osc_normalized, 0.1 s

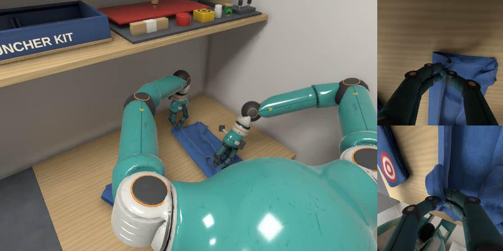R 367 -26 70, -23 49 -84, 35 -77 -54, 0, tips 0 -5 146, 12 8 146, -12 8 146. L 629 91 59, -1 6 -100, 40 -91 -6, 0, tips 0 8 146, 12 -3 147, -12 -2 146. Base. Camera -167 207 738, 75 -16 -65, -18 -98 3

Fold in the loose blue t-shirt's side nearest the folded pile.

[0.016, -0.032, -0.043, 0.050, 0.025, 0.001, 1.00, 0.000, 0.000, 0.000, 0.000, 0.000, 0.000, 0.000, 0.000, 0.000, 0.010, -0.026, -0.036, 0.007, 0.002, 0.000, 1.00, 0.000, 0.000, 0.000, 0.000, 0.000, 0.000, 0.000, 0.000, 0.000, 0.000, 0.000, 0.000]
